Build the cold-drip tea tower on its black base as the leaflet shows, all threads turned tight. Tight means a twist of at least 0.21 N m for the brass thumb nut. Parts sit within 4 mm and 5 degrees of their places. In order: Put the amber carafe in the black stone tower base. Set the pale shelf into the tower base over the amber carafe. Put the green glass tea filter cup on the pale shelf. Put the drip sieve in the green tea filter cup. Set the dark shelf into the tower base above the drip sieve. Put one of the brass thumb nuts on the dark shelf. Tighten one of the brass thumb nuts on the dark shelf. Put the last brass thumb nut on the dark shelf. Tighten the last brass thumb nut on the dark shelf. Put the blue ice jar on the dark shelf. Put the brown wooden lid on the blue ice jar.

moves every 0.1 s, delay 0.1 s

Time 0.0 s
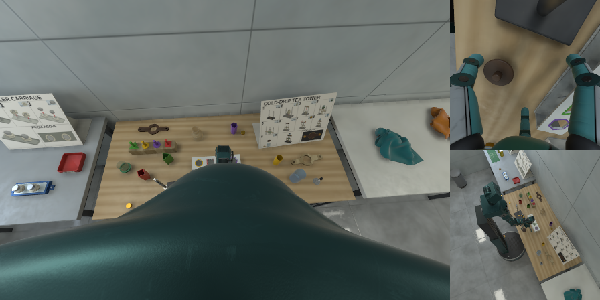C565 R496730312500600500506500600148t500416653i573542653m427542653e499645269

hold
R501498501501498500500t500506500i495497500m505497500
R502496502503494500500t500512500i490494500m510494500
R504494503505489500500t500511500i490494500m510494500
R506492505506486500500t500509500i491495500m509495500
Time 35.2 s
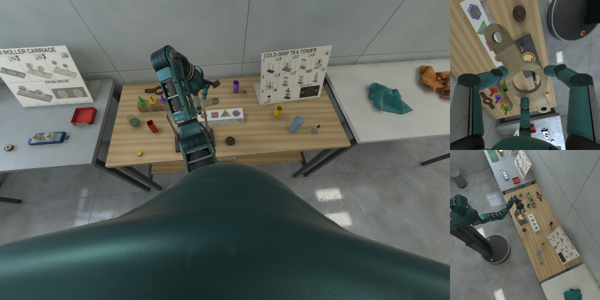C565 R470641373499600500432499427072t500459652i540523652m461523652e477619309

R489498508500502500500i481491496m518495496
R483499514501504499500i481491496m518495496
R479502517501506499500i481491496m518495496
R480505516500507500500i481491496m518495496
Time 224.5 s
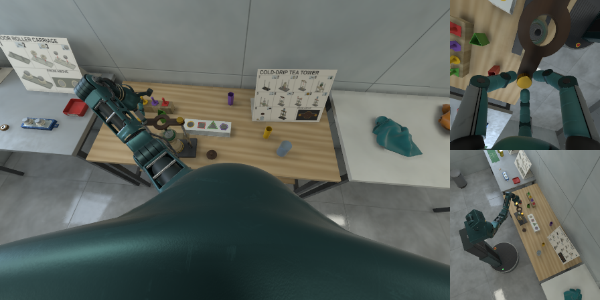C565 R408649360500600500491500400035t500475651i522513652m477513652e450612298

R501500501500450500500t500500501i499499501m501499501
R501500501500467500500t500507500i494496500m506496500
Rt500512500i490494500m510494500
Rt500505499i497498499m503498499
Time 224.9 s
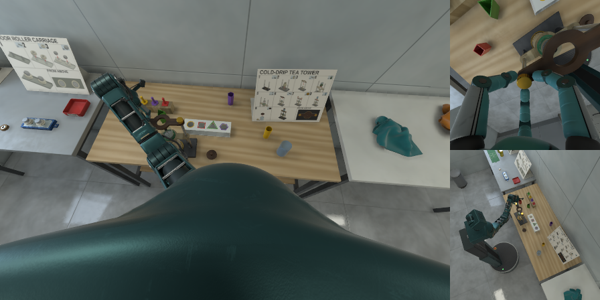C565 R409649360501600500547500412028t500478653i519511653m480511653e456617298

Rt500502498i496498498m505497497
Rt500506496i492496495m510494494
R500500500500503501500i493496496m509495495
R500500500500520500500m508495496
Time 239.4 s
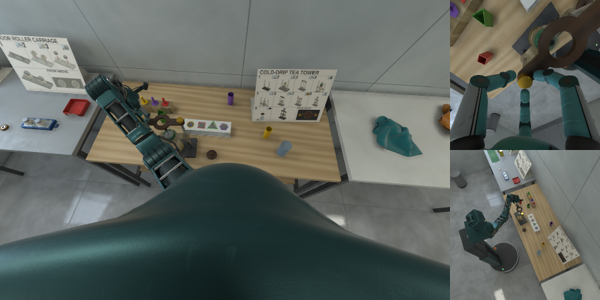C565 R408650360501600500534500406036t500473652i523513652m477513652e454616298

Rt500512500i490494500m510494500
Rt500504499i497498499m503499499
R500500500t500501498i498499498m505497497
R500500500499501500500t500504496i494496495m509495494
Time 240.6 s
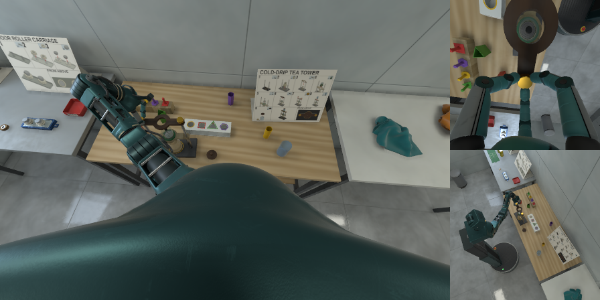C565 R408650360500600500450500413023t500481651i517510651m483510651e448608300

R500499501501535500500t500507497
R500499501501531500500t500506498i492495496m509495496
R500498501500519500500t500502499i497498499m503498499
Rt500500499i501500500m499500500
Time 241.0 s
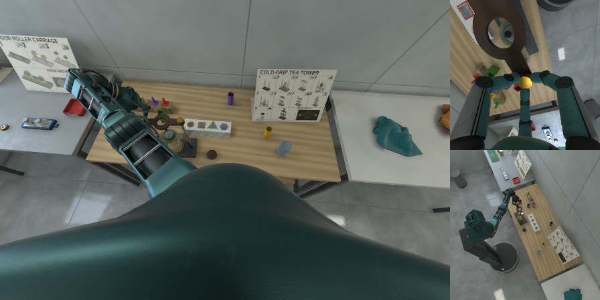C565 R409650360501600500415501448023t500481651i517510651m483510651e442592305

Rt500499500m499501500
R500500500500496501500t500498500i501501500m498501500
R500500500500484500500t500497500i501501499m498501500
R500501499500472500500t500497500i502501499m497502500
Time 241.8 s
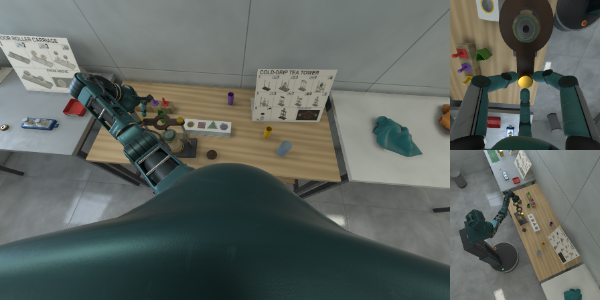C565 R408650360500600500459500409032t500477651i521512651m479512652e447606300

R501500500500448500500t500497501m498501501
R501500500500448500500
R501500501500452500500t500503501i498499501m502499501
R501500501500471500500t500509500i493496501m507496500
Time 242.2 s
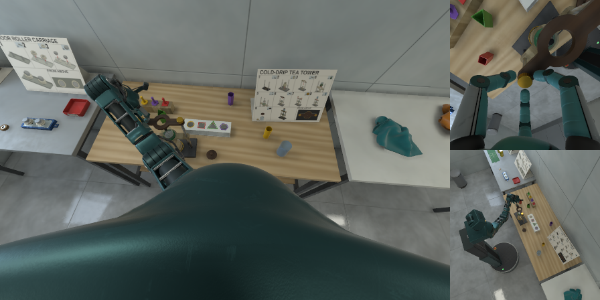C565 R408650360500600500532500405036t500474652i523513652m477513653e454616298

Rt500512500i490494500m511494500
Rt500502499i498499499m503498499
Rt500503497i496498497m507496496
Rt500507496i492495495m510494494
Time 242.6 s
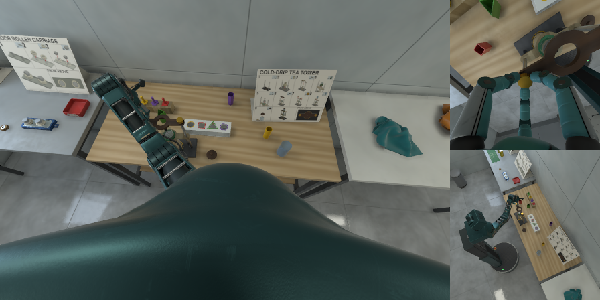C565 R408650360500600500547500412025t500480653i518510653m481511653e457617299

R500500500500505500500m509495495
R501500500500524500500i493496497
R501500500500543500500
R500500500500551500500
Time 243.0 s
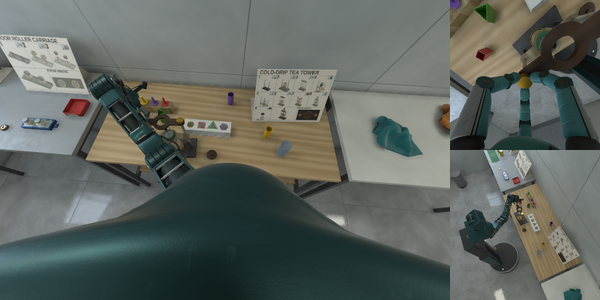C565 R408650360500600500526500403023t500481652i517510652m482510652e455617298

R500500500500553500500t500507497i493495496m510494495
R500499500500553500500t500508496i491494495m511493494
R500499500501550499500t500509496i490494495m513492494
R500499501501543499500i490494495m512492494
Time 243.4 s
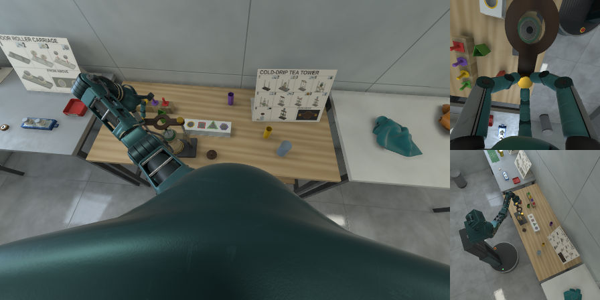C565 R409650360500600500452499412022t500481652i517510651m482510652e448608300

R500499501500536500500
R499499501500532500500t500508497i491494496m510493495
R500499501500521500500t500503498i496498498m504497498
Rt500499500i500500499m499500500
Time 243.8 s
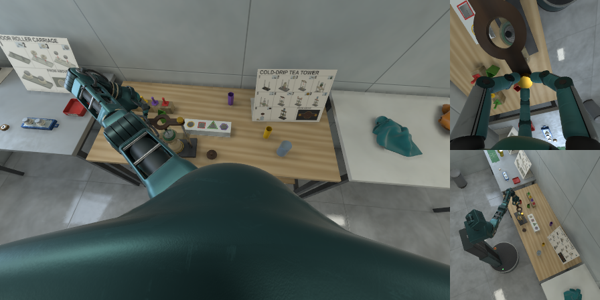C565 R408650360501600500415501447022t500481652i517510652m483510652e442592305

R500499501500500501500i501500500m499501500
R500500500500497500500t500498500i501500500m498501500
R500500500500486500500t500498500i501500500m498501500
R500500500500472500500t500495500i503502500m496502500
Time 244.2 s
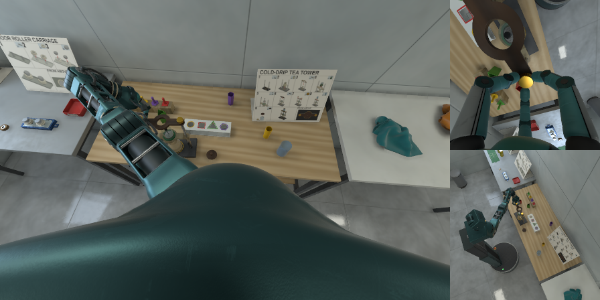C565 R408650360500600500416501446027t500479652i519511652m481511652e441590305

R500501499500464500500t500495500i504502499
R500501499500457500500t500496500i504502500
R500501499500451500500i502501500
R501500500500448500500t500498501
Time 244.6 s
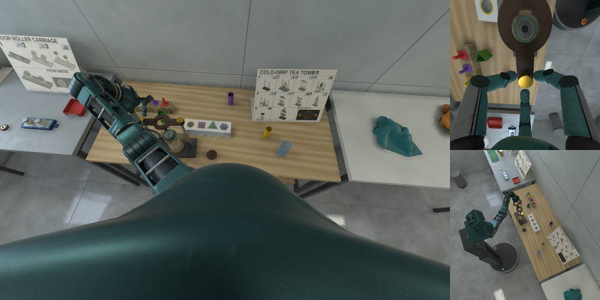C565 R408650360500600500457500410036t500474652i523513652m477513652e446605300

R501500501500448500500i500500501
R501500501500448500500m499500500
R501500500500452500500t500503500i499499500m502499500
R501500500500469500500t500509500i494496500m507496500
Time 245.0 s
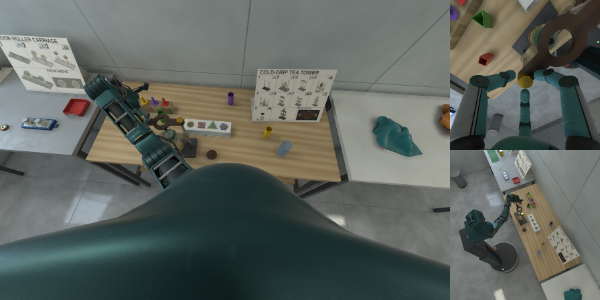C565 R408650360501600500530500405038t500473653i524514653m477513652e454616298

Rt500513500i489494500m510494500
Rt500508500i490494500m509495500
Rt500500499i495497500m499500500
Rt500505497i496497497m505497497
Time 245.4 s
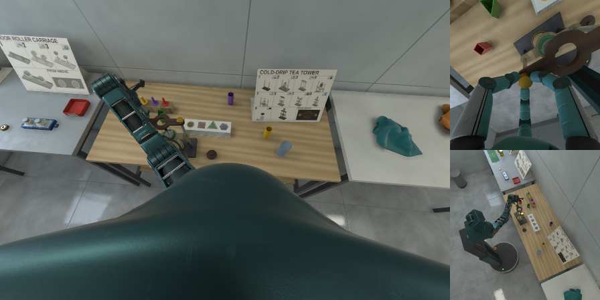C565 R408650360501600500547500412024t500480654i517510654m482510654e457617299

R500501500500504500500t500510495i491495494m511494494
R500500500500522500500t500511496i490494494m512493494
R500500500500541500500
R500500500500551500500m512493494
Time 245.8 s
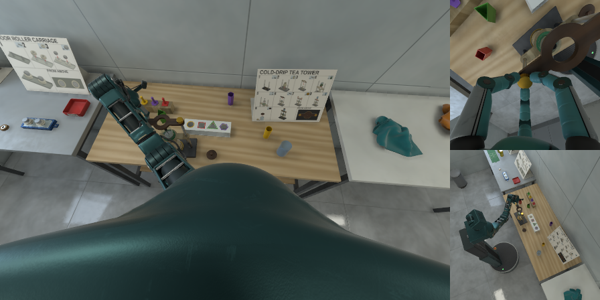C565 R408650360500600500528500404022t500481653i516509652m482510653e456617298

R500500500500553500500t500510496i490494495
R500500500500554500500t500511495i488493494m514492493
R499499500501552499500t500512495i487492493m515491492
R500499500501545499500t500511496i488493494m513492494
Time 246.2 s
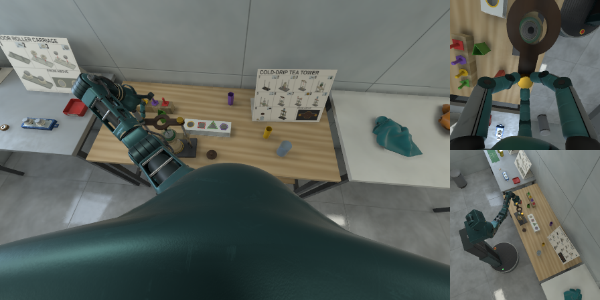C565 R408650360500600500454499411022t500482653i517510652m482510652e448609300

R500499500501537500500t500511495i486492493m514491493
R499499500500533500500t500512495i485491492m515491492
R498499500500523500500t500510495
Rm516490492
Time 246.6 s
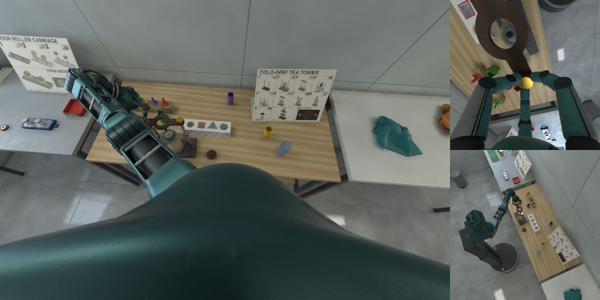C565 R408650360501600500416501446022t500483652i517510653m482510653e441593305

hold
hold
Rt500510496i486493493m513492494
R499499500500499501500t500505498i493497497m506496497
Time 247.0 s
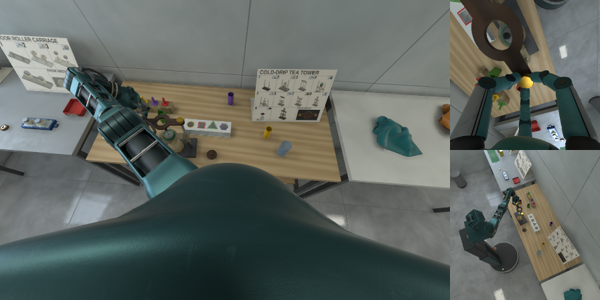C565 R409650360501600500413501450022t500482653i517510653m483510653e441588306

R499499500500498501500t500499500i501500500m500500499
R499500500500498500500m499501500
R499500499500498500500t500499500i501501500m498501500
R499500499500496500500t500498500i501501500m498501500
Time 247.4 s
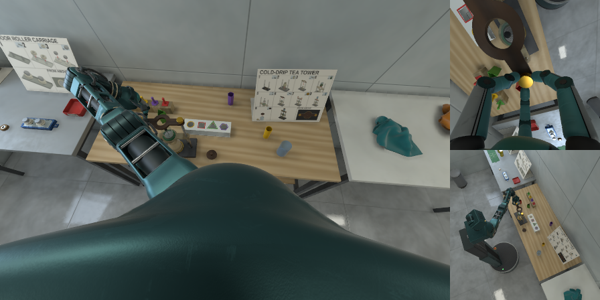C565 R408650360500600501415501448025t500480653i519511653m482511652e441590305

R500501500499483500500t500497499i503502499m497502500
R500500500499470500500t500490499i507504500m493504500
R501500499500462500500t500490499i505503500m495503500
R501500499501460500500t500494500i503502500
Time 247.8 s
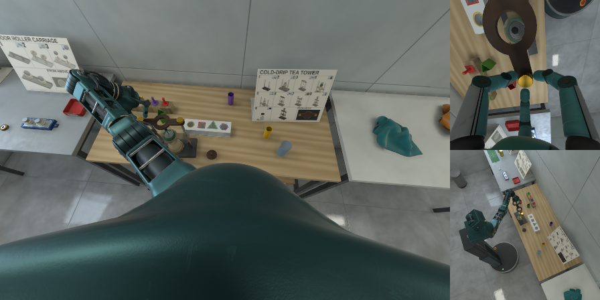C565 R408650360500600500434500425037t500473652i524514653m477513653e443598303

R501501500501471500500t500499500
R501500501500488500500t500501500
Rt500501500
Rt500501500i498499500m502499500
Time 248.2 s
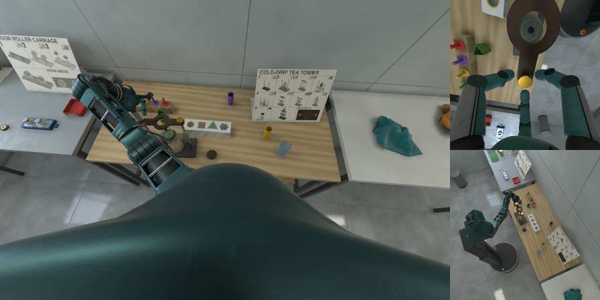C565 R408650360500600500462500407042t500470652i525515653m475514653e448608299

Rt500504500i495497500m505497500
Rt500504500
Rt500504500i495497500m505497500
Rt500504500i495497500m505497500
